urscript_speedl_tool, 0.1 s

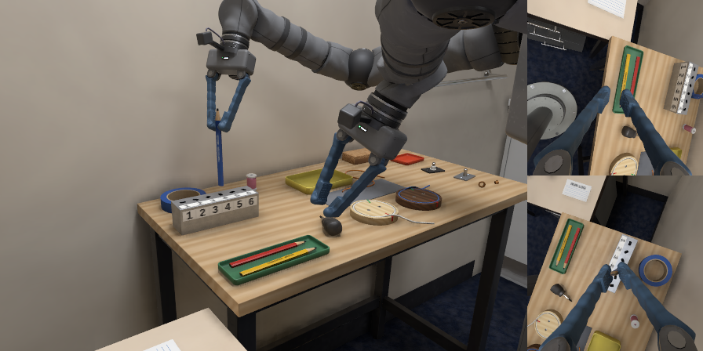R -96 208 927, -18 91 -38, -89 1 45, 11. L 106 284 672, -45 89 6, -53 -32 78, 19. Camera 428, 0 33 94, 100 0 0

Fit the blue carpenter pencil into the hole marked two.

speedl(in_tool([0.046, 0.064, 0.075, 0.21, -0.01, -0.36]), a=5) # right
rq_move(255) # right
speedl(in_tool([0.000, 0.000, 0.000, 0.00, 0.00, 0.00]), a=5) # left
rq_move(217) # left
